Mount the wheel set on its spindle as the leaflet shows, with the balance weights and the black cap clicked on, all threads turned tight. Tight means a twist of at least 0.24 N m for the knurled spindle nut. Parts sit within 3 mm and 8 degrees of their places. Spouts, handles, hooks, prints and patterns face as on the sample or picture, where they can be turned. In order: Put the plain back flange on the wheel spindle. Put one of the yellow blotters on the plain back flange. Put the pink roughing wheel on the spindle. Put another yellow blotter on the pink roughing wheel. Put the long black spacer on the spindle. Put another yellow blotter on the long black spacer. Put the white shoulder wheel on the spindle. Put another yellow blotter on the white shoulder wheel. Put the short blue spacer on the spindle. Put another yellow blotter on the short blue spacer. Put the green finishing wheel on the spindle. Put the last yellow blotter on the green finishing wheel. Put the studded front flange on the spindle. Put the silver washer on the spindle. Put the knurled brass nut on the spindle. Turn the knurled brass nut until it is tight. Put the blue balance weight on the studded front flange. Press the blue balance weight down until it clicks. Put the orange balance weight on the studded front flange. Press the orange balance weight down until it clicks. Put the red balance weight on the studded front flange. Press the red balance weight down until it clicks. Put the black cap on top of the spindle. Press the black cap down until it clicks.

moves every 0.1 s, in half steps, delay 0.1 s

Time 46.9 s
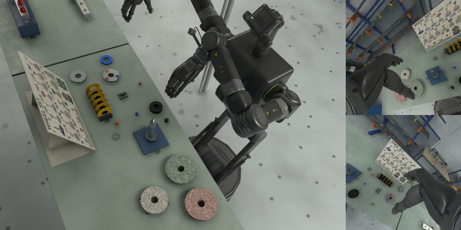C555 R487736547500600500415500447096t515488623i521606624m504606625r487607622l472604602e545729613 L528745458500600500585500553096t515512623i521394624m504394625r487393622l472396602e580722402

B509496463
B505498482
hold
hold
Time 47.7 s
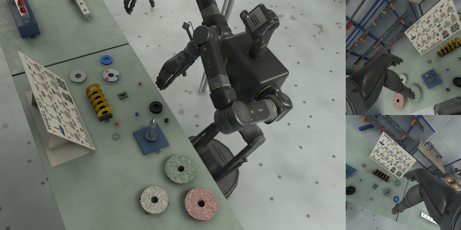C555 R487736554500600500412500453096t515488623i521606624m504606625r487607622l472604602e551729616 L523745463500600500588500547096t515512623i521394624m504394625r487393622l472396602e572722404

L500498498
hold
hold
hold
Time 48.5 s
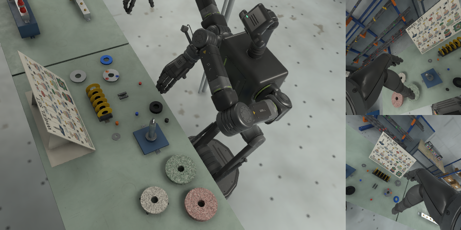C555 R487736554500600499412500453096t515488623i521606624m504606625r487607622l472604602e551729616 L524749458501600505584497554096t515512623i521394624m504394625r487393622l472396602e576721399

L528550430520468496500e561492443
L530552428520466496500e565496443
L530554430523466494500e559514445
L530554430522466496500
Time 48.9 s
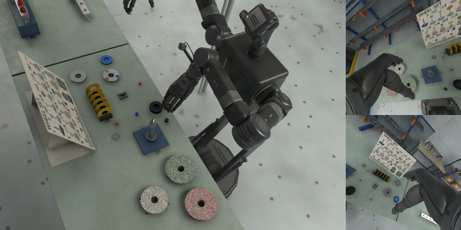C555 R487736554500600500412500453096t515488623i521606624m504606625r487607622l472604602e551729616 L530759445501598519570485570096t515512623i521394624m504394625r487393622l472396602e589721387

L530556430522466496500
L530556428520464496500
L532556428521464494500
L532556428521466494500
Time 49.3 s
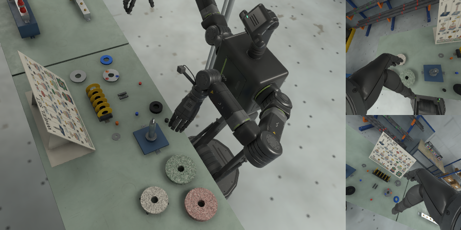C555 R487736554500600500412500453096t515488623i521606624m504606625r487607622l472604602e551729616 L535770432497594534550472582096t515512623i521394624m504394625r487393622l472396602e599730376

L532556428521466494500
L532556430520466496500
L532556430520464496500
L532556430522466496500e579540472
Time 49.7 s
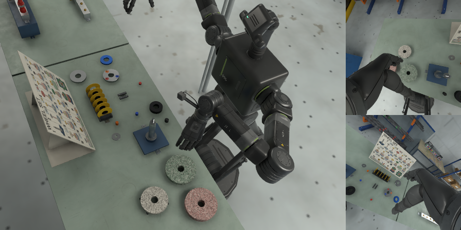C555 R487736554500600500412500453096t515488623i521606624m504606625r487607622l472604602e551730616 L541781419491588546529458586096t515512623i521394624m504394625r487393622l472396602e613741368

L532556428522466496500e576546478
L532556430520466496500
L532558430520464496500
L530556430520466496500
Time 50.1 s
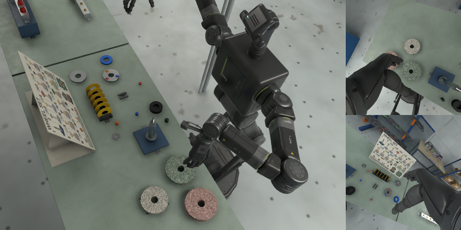C555 R487736554500600500412500453096t515488623i521606624m504606625r487607622l472604602e551730616 L547793406481581555508445583096t515512623i521394624m504394625r487393622l472396602e628750365

L532556430521466494500
L532556432521466494500
L532558432520464496500
L531558434520466496500
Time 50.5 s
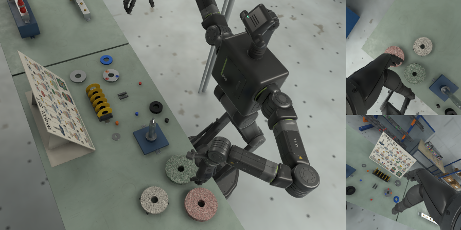C555 R487736554500600500412500453096t515488623i521606624m504606625r487607622l472604602e551730616 L553804393470573561487433574096t515512623i521394624m504394625r487393622l472396602e640755365

L529552436520468496500
L525546444518472495500
L520536457514478497500
L514526471508484499500
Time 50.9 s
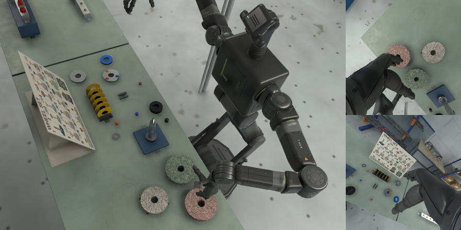C555 R488736554500600500412500453096t515488623i521606624m504606625r487607622l472604602e551730616 L557813382460566563472425560096t515512623i521394624m504394625r487393622l472396602e648758366

L507512485
L500504494500496500500
hold
hold
L500498500
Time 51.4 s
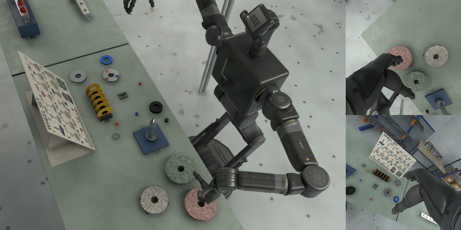C555 R487736554500600500412500453096t515488623i521606624m504606625r487607622l472604602e551730616 L558815380457565563470425558096t515512623i521394624m504394625r487393622l472396602e650759366

hold
hold
L500496500
hold
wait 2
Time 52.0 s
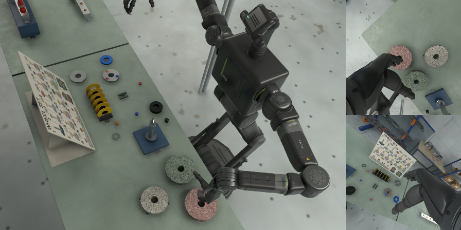C555 R487736554500600500412500453096t515488623i521606624m504606625r487607622l472604602e551730616 L558814380458566562470425558096t515512623i521394624m504394625r487393622l472396602e650759366

hold
Ri499500500m500493500r500499500
Ri497500500m500467494r500480501l501492504
Ri495500500m501445473r501448487l503463506
Ri495500500m502450457r502438457l507439486
Rm502474461r502460447l506448460
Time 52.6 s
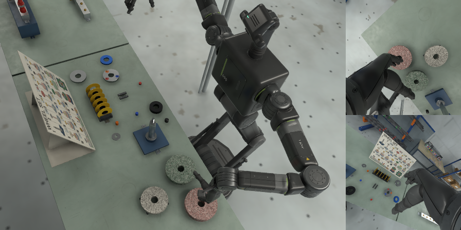C555 R487736554500600500412500453079t515488623i517605624m505559608r488566616l474578609e551730616 L558814380458566563470425558096t515512623i521394624m504394625r487393622l472396602e650759366

Rl504475456
Rm500498493r501499488l500496471
Rm500499495r500500498l500500492
Rr500500498l501500498
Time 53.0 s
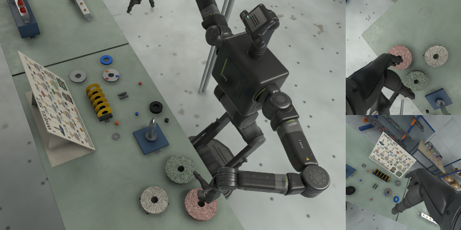C555 R487736554500600500412500453072t515488623i515605624m506544578r490540570l478538562e551730616 L558814380458566563470425558096t515512623i521394624m504394625r487393622l472396602e650759366

Rr500500498l501500498
R494508500498502500500r500500498l500501498
R480524500496508500500r500500498
R464544501492516501500
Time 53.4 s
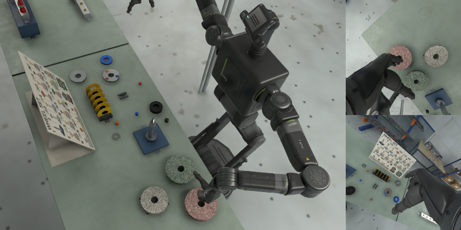C555 R487737554500600499411500454072t515488623i515605624m506543574r490540567l479539560e550731617 L558814380458565563470425558096t515512623i521394624m504394625r487393622l472396602e650759366

R450564502490522503500
R442576501488526503500
R440578503486526503500e464584501
R442572501486524503500e484556503
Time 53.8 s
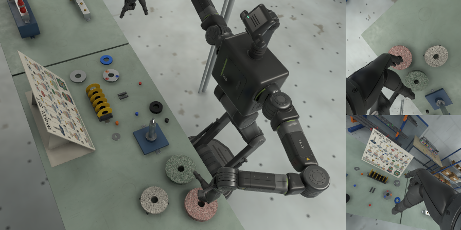C555 R477750554498600492405496468072t515488623i515605624m506543574r490540566l478539560e544745618 L558814380458565563470425558096t515512623i521394624m504394625r487393622l472396602e650759366

R442574499488526503500e504516504
R440582501488530503500
R436590501486532503500
R432592502484530503500
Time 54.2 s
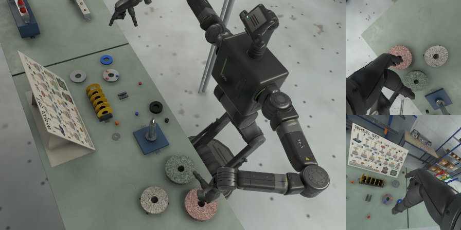C555 R465765554494598483401492487072t515488623i515605624m506543574r490540566l478539560e544747618 L558814380458566563470425558096t515512623i521394624m504394625r487393622l472396602e650759366

R429594504484532503500
R427592504484532505500
R430594502484532505500
R432592500484532505500
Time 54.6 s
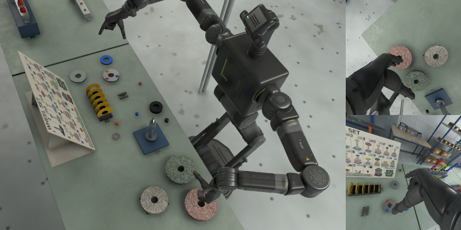C555 R451783554488596474401490509072t515488623i515605624m506543574r490540566l478539560e539753616 L558814380458566562470425558096t515512623i521394624m504394625r487393622l472396602e650759366

R432592500484532503500
R432592502484532503500
R432594502486532503500
R432592502486532505500
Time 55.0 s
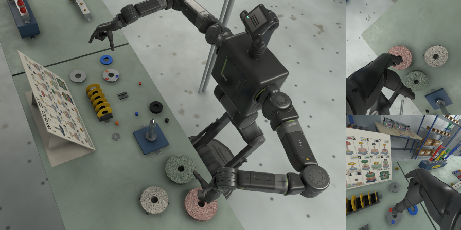C555 R437802554480592466405491530072t515488623i515605624m506543574r490540566l478539560e532767611 L558814380458566562470425558096t515512623i521394624m504394625r487393622l472396602e650759366

R432592502486532505500
R432592502484532503500
R434592503484532503500
R434592503484534503500
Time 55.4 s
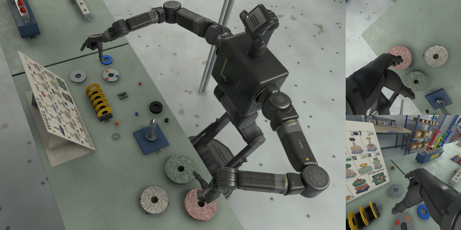C555 R423820554471588462414493550072t515488623i515605624m506543574r490540566l478539560e525783600 L558814380458566562470425558096t515512623i521394624m504394625r487393622l472396602e650759366

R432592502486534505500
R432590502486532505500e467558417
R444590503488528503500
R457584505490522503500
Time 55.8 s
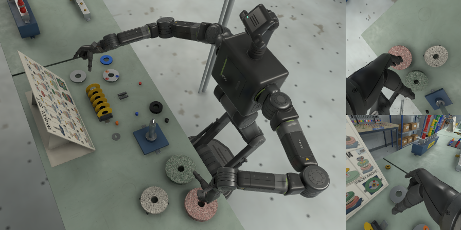C555 R409838554461583460426498567072t515488623i515605624m506543574r490540566l478539560e519795585 L558814380458566562469425558096t515512623i521394624m504394625r487393622l472396602e650759366

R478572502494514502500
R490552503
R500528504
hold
